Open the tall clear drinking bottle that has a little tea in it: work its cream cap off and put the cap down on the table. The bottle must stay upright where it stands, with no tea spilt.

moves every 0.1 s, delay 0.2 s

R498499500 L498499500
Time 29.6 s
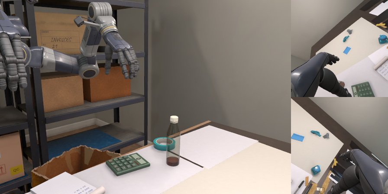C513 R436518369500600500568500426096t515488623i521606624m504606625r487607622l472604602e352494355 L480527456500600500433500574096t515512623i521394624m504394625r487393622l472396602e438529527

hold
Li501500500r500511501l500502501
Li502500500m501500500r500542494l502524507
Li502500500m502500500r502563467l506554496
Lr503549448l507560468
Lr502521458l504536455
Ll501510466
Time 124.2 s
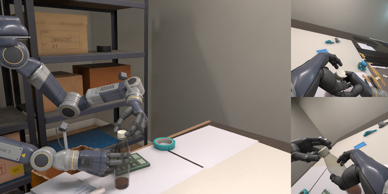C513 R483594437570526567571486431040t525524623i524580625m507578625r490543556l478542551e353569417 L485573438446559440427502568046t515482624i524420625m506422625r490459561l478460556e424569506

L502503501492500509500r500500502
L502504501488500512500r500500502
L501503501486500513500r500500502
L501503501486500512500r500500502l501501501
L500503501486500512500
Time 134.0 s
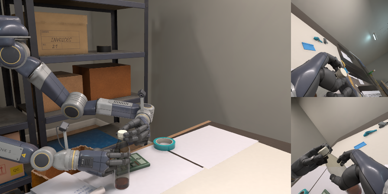C513 R483594437570526567571486431040t525524623i524581625m507578625r490543556l478542551e353569418 L486576438427509433432501574021t515472624i523434625m506437623r490460559l479460553e430568498

L500499500500496500500r500499499l500499499
L501499501500491500500e485511506
L501500501500489500500
L502500501500488500500r499499499
L502500502500487500500
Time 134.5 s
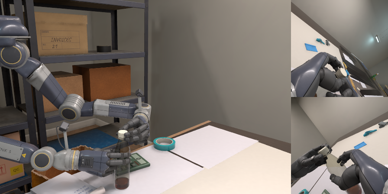C513 R483594437569526567571486431040t525524623i524581625m507578625r490543556l478542551e354569417 L486575438432510427427500568021t515471623i523434625m506437624r490459557l478459551e426570499

L502500502499487500500
L502500502499486500500
L502500502500487500500t508448466i496534484m499528484r500499500
L502499502500491499500
Li496535483m499529482
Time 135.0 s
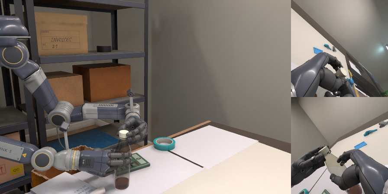C513 R483594437569526568572487432041t525525623i524582626m507579626r490543556l478542551e354568417 L487576438449509415414500551021t515470623i523432626m506436625r490458556l478459551e415577499

hold
hold
L500500500500491500500
L499500499500485500500
L499500499500488499500t507449467m499529481
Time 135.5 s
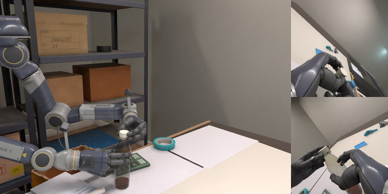C513 R483594437569526568572487432041t525525623i524582626m507579626r490543556l478542551e354568416 L487575438453509412412500547021t515470623i523432626m506436626r490457556l478459551e411579499

hold
hold
hold
L501500501500491499500
L500500501500486499500t507450468m498530480
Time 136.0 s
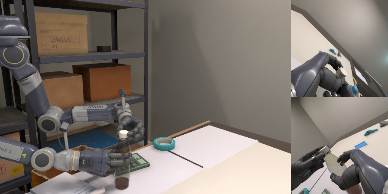C513 R483594437568526568573487433041t526526623i524583626m507580626r490543556l478542551e354568416 L486576438462509408407500538021t515470623i523432626m506435626r490457556l478459551e405582496

L500500501499488499500
hold
hold
L499501502500478499500t507451469i496536482m498531479e461510482
L494501503500459499500
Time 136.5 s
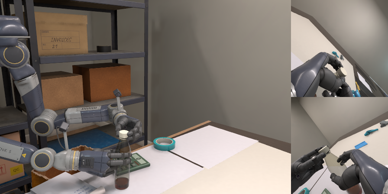C513 R483594437568526569573486433041t525526622i524583626m507581626r490543556l478542551e354568416 L486576438472509404404500528021t515469622i523432626m507435626r490457556l478459551e399585494

L491499501500463499500
L495500499500481500500i497530485m499527482
L500502497500494500500t508465475i497520491m499513495
L501502498t507472481i497519492m500506501
Lt499516509i501490504m501486512r500503510l501502508
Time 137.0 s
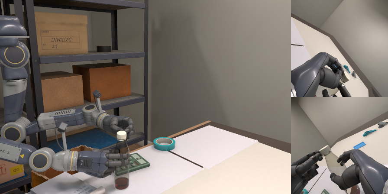C513 R482594436569526567572486431039t526527622i524582625m507580626r490543556l478542551e354569417 L486575439516509402401501484000t515449615i522446621m505456613r490457556l478459551e376588480

Lt499512508m501490510
Lt499510507m501491509
Lt498507505m501494506l500500502
Lt499494497i499510497m500500501r500499499
R500500500500500500500 L500500500500500500500t503472482i497523492m499511493r500500497l500500498
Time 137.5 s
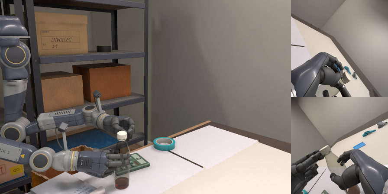C513 R482594436570526567571486431039t527527622i524582625m507579626r490543556l478542551e353569417 L486575440517509402401501483000t517450621i523436625m505455622r490460566l479461559e376588480

Lt507458462i495531484m498520484r500500497
Lt507460463m498519485r500500497l501500497
Lt508464467i494528485m499513490r500500497l501499498
L497499500t507474475i496521488m498506495r500500497l501499498
Lt506477478i496518490m498505496l500500498
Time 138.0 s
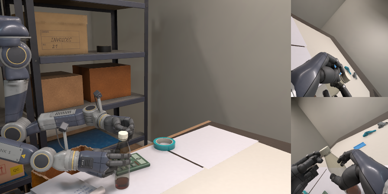C513 R483594436570525567571486431039t526525623i523581625m506578625r490543556l478542551e353569417 L487575440517509402402501483000t516436613i523448622m505466613r490460562l479461556e376588480

L500500504499506500500t504487488i499510494m499498501
L501500508499514500500t500517506i502491501m500477509r500500502l500500502
R498503502 L501499512498518500500t497549514i502473504m500463510r500500502l500500502
R498505503 L501498512498519500500t496553515i502468505m500461509r500499504
R497506503499499501500 L501498511498517500500t497549511i502474503m498470505r500499504l500500502
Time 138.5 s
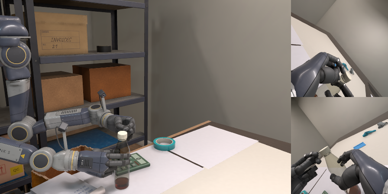C513 R483594436570525567571486431039t525525623i523581625m506578625r490543556l478542551e353569417 L486575442504508400400500496000t518435611i526448620m505458616r490460561l479460556e380588483

R496508503t498548474 L501498508499515500500t499521501i499489501m500485501
L501499505499510500500t500507500i498497501m500494501r500500502l500500502
R497508501 Lm501498501
hold
Lt500499499i499501500m501500500l501501501
